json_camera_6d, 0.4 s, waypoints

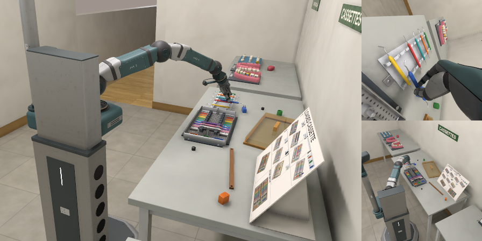R 278 -117 1747, 34 93 16, 35 -29 89, 0, tips 15 37 124, 16 57 125, 7 44 64. Base. Camera 656, 7 -91 -41
{"arm": {"position": [0.278, -0.117, 1.747], "rotation": [-0.870, 0.249, 0.425, 0.353, -0.287, 0.891], "gripper": 0.000, "thumb": [0.015, 0.037, 0.124], "index": [0.016, 0.057, 0.125], "middle": [0.007, 0.044, 0.064]}, "base": [0.000, 0.000, 0.000]}

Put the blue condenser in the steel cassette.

{"arm": {"position": [0.325, -0.085, 1.683], "rotation": [-0.840, 0.220, 0.495, 0.441, -0.253, 0.861], "gripper": 0.000, "thumb": [0.016, 0.044, 0.122], "index": [0.017, 0.051, 0.123], "middle": [0.007, 0.045, 0.062]}, "base": [0.000, 0.000, 0.000]}
